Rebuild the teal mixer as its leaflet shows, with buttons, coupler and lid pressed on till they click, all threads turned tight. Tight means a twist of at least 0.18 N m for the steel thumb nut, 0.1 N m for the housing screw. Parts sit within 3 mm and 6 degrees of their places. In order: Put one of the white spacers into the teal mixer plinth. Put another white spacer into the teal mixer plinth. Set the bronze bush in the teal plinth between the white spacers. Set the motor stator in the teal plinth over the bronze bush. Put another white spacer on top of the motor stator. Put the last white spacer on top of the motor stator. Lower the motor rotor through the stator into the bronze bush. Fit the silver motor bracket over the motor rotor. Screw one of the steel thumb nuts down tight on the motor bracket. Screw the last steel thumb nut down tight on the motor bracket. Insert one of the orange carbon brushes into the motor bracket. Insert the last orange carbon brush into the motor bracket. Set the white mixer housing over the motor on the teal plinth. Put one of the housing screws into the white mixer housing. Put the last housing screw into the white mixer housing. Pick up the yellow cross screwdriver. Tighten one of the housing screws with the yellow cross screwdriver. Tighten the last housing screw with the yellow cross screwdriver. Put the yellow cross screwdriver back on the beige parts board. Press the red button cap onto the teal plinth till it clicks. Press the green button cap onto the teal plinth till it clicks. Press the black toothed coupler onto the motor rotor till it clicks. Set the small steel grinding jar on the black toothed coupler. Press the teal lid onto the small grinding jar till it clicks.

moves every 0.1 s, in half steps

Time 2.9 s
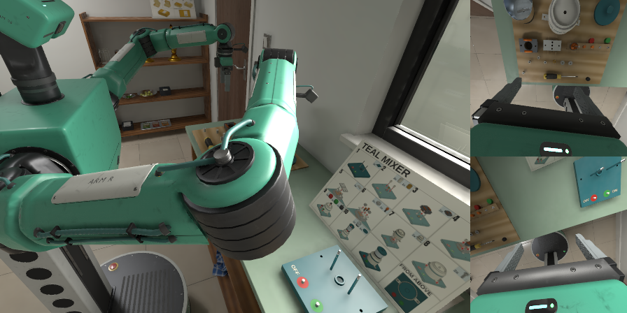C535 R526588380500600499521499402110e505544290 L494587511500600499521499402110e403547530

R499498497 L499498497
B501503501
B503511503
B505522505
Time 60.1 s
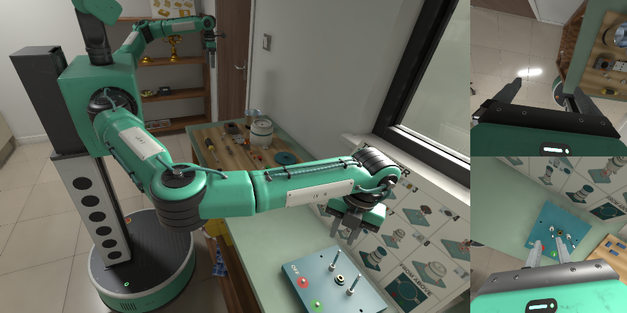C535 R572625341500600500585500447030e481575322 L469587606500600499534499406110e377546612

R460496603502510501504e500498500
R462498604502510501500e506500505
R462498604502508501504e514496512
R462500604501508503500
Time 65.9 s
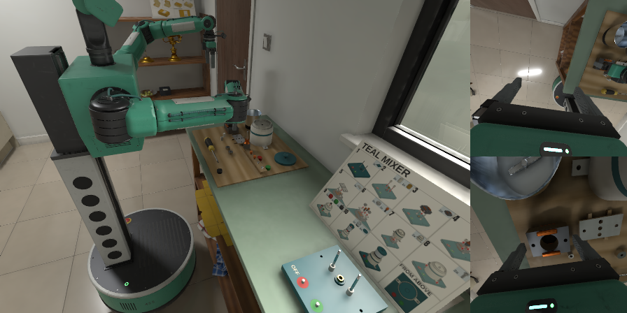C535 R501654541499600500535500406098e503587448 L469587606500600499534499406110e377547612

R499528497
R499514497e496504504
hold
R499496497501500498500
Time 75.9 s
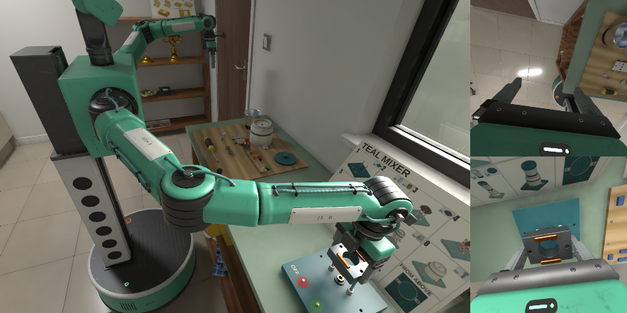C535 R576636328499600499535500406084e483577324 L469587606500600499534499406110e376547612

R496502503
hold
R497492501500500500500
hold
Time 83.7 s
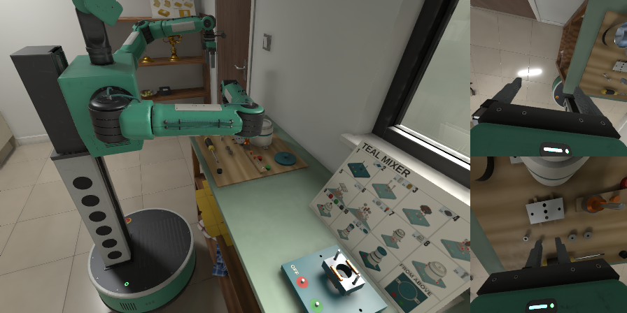C535 R497644513500600500535500406024e515583419 L469587606500600499534499406110e377547612

R458512584e474510592
R466516573e474512574
R480524541
R494528513
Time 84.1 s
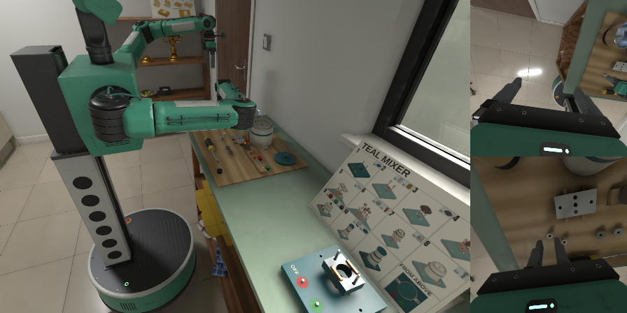C535 R492649526500600499535499406024e510586435 L469587607500600499534499406110e377547612

R498518499502500501500
hold
hold
hold
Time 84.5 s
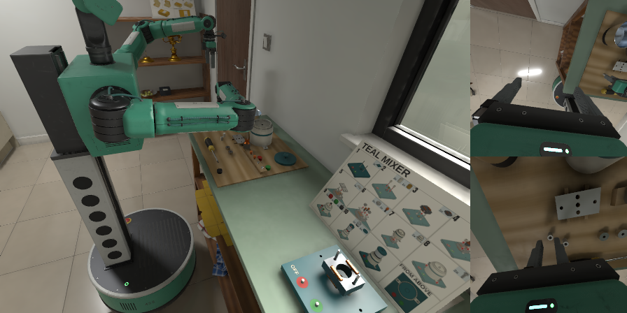C535 R491650526500600500535500406024e509587435 L469587606500600499534499406110e377547612

hold
hold
R501500494
R502500492
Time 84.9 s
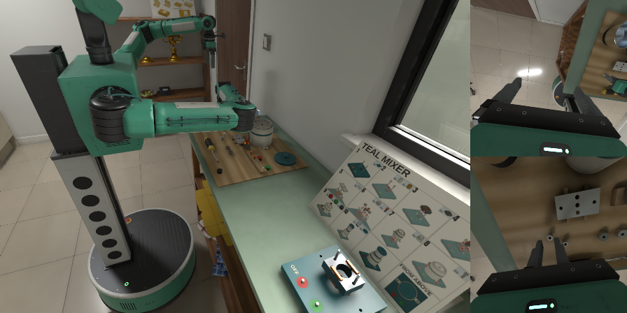C535 R492650525500600500535500406024e510588435 L469587606500600499534499406110e377547612

hold
hold
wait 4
R499516497
R499534497
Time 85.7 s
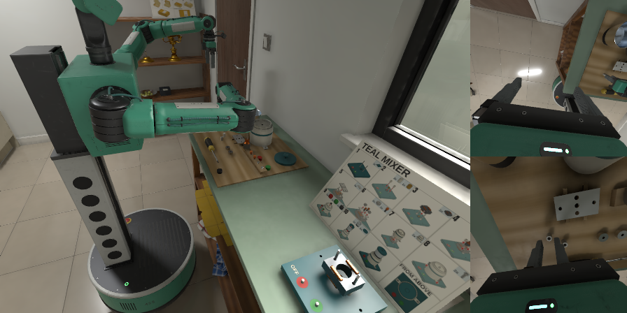C535 R492652525500600500535500406024e510588434 L469587606500600499534499406110e377547612

R499538497
R497530496
R497516496
hold
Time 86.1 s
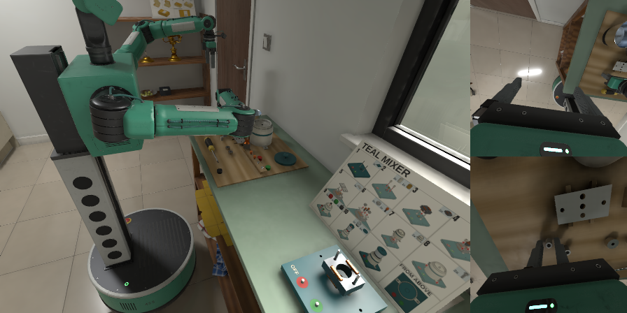C535 R492659525500600500535500406024e509592434 L469587606500600499534499406110e377547612

hold
R499498497500500500486
hold
hold
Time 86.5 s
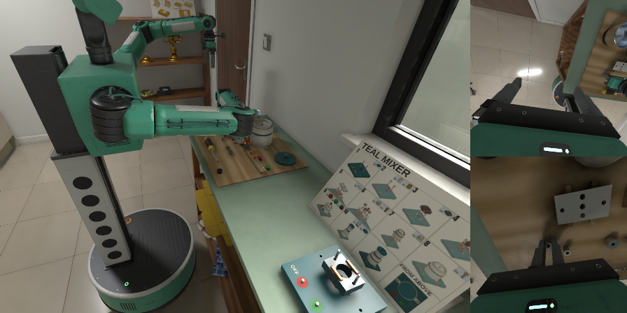C535 R492659525500600500535500406013e509592434 L469587606500600499534499406110e377547612

hold
R499494497
R499480497
R499466497
R499464497e503478504
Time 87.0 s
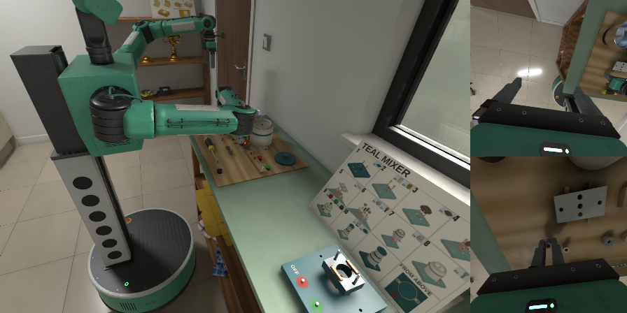C535 R492655525500600500535500406013e509591434 L469587606500600499534499406110e377547612

R499470497
R499482497
R499492497
hold
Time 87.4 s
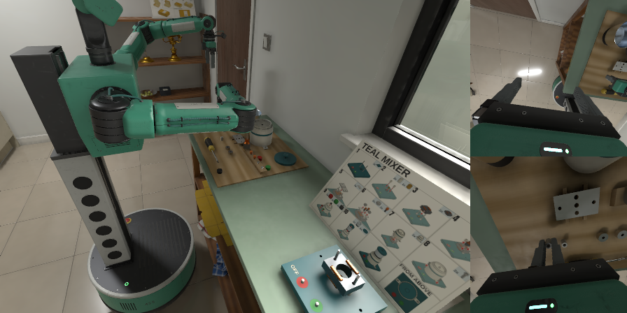C535 R492651525500600500535500406013e510588434 L469587606500600499534499406110e377547612

hold
hold
R511492474
R522484446
R533482420
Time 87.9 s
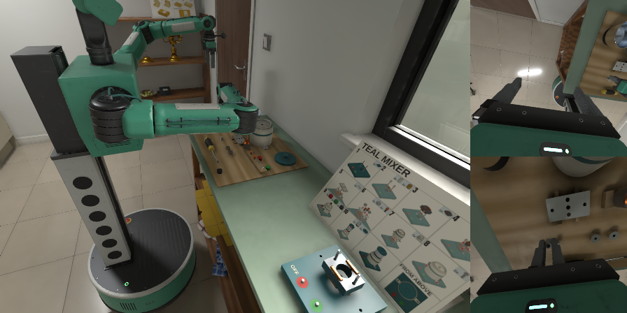C535 R494650520500600500535500406013e512587428 L469588607500600499534499406110e377547612

R538484405e524486411
R543486401
R542486402
R540486402
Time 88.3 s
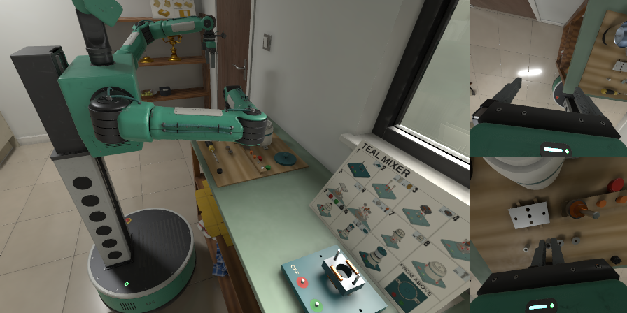C535 R503647499500600500535500406013e516585407 L469587606500600499534499406110e377547612

R541484400e503484403
R543484401
R543486401
R543488401
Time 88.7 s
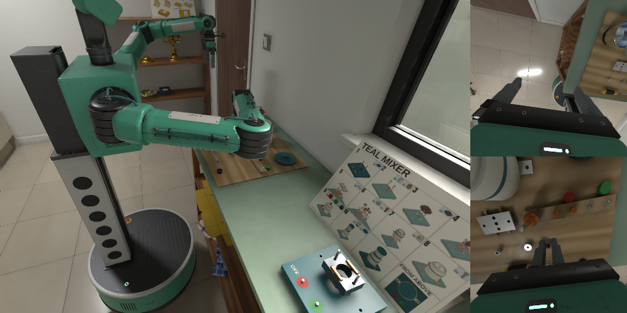C535 R513643477500600500535500406013e516582384 L469587606500600499534499406110e376547612

R543486401
R541484400e477484411
R541486400
R543486401
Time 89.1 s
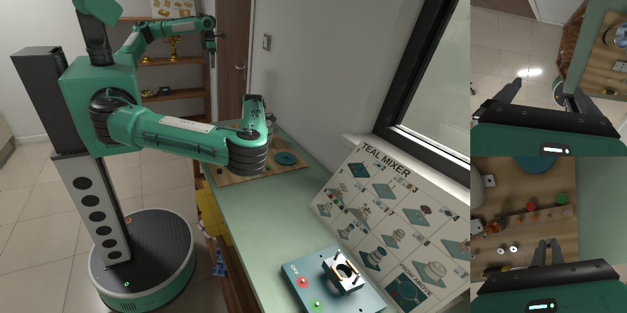C535 R522641455500600500535500406013e510580363 L469587606500600499534499406110e376547612

R543486401
R543486401
R540486402e462490432
R540484402e460488436
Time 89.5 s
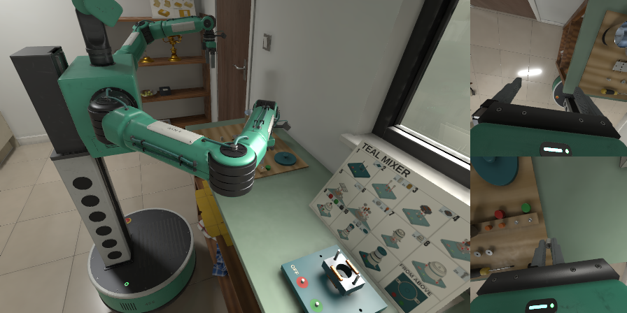C535 R531638434499600500535500406013e502578346 L469587606500600499534499406110e377547612

R543484401e461492443
R543486401e461496447
R542486402e461496452
R540486402e463496457
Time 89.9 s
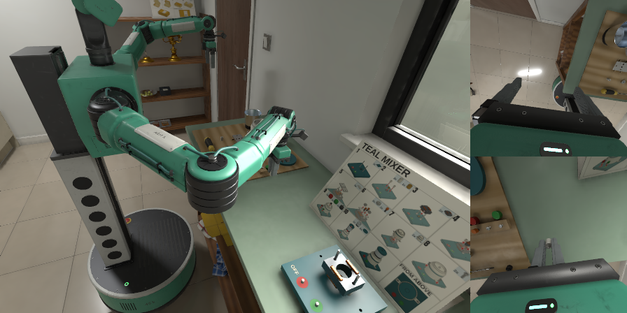C535 R541635412499600500535500406013e492577333 L469587606500600499534499406110e377547612

R540486402e467496463
R540484402
R540484402
R540486402
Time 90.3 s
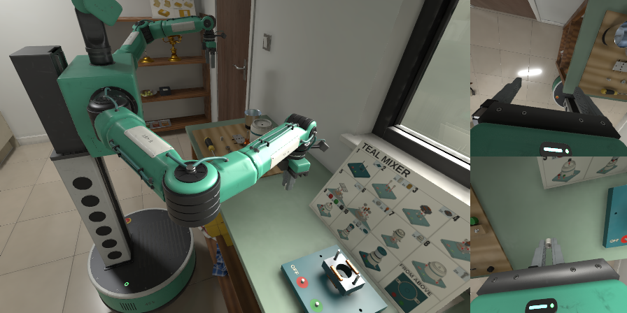C535 R550632390499600500535500406013e484576325 L469587606500600499534499406110e377547612

R542486402
R542486402
R539486403
R539486403e494492495 Le503498499
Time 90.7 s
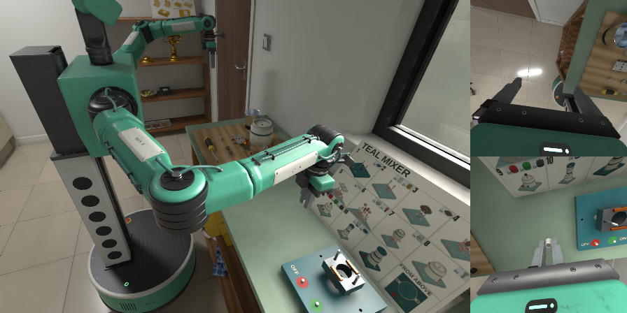C535 R560629369499600500535500406013e480576321 L469587606500600499534499406110e377547612

R541484404
R541484404
R539486403
R536492410
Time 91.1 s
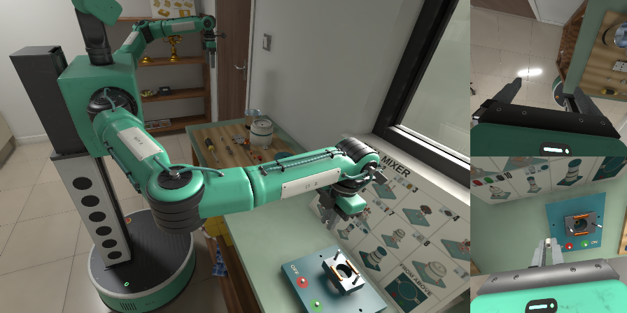C535 R569626347499600500535500406013e480575321 L469587606500600499534499406110e377547612

R531498424
R519512453
R506522483
R501516498
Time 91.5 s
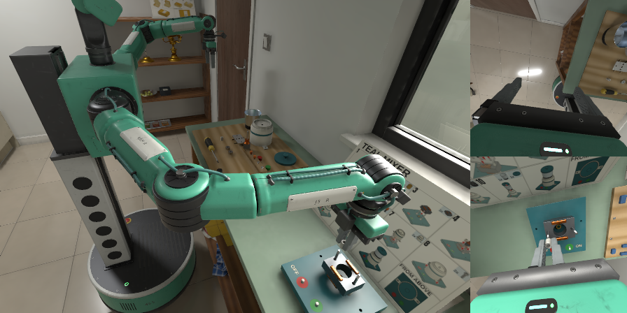C535 R574629336499600500535500406013e482576323 L469587606500600499534499406110e377547612

hold
R497498501
hold
R497498501
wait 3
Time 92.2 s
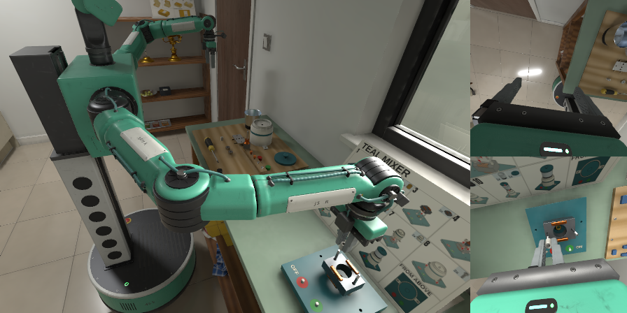C535 R574630336499600499535500406013e482576323 L469587606500600499534499406110e377547612

R496498503
R496498504
hold
R497496501
hold
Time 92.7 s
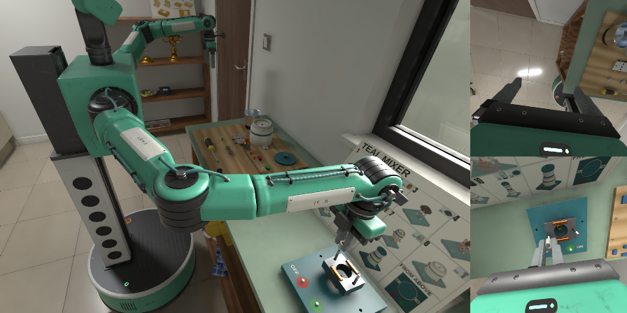C535 R574630336499600499535500406013e482577323 L469587606500600499534499406110e377547612

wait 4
R497500501
R495502502
R495504502
R497506501500498500500
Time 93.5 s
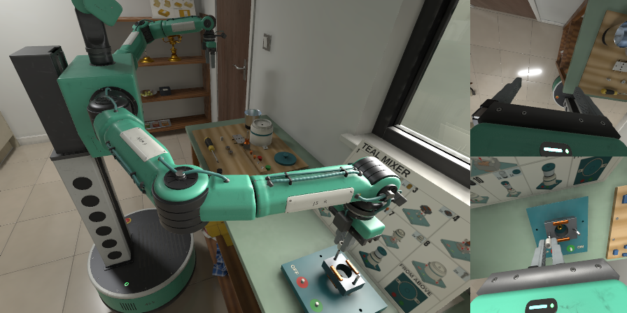C535 R573631337499600499535500406013e481577322 L469587606500600499534499406110e377547612

R498508499
R498510499
R498510499
R497510501
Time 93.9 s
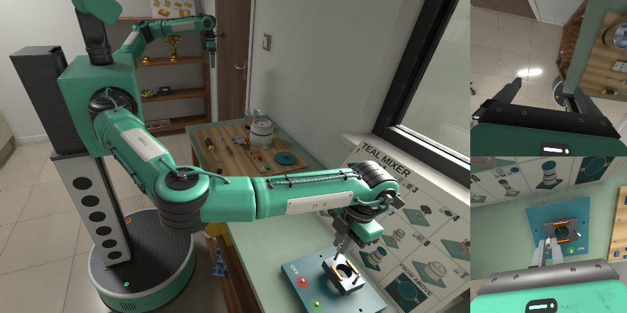C535 R574633336499600499536500407013e482577323 L469587606500600499534499406110e377547612

R497510501e502496501
R497508501
R497506501
R497508501
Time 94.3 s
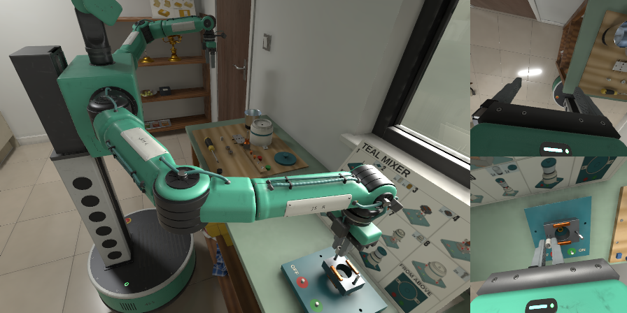C535 R573635336499600499536500407013e482577323 L469587606500600499534499406110e377547612

R497508501
hold
R497500501
hold
hold
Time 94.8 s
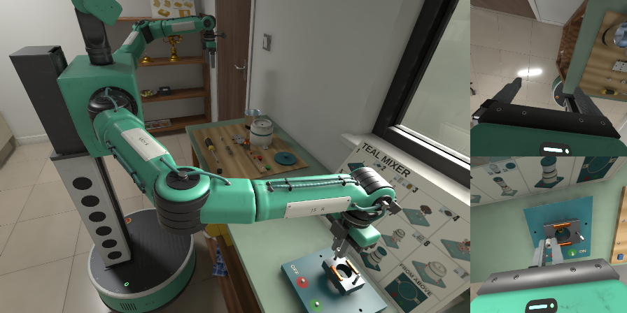C535 R573637336499600499536500407013e482577323 L469587606500600499534499406110e377547612

R497512501
R497524501
R499524502
R499516502
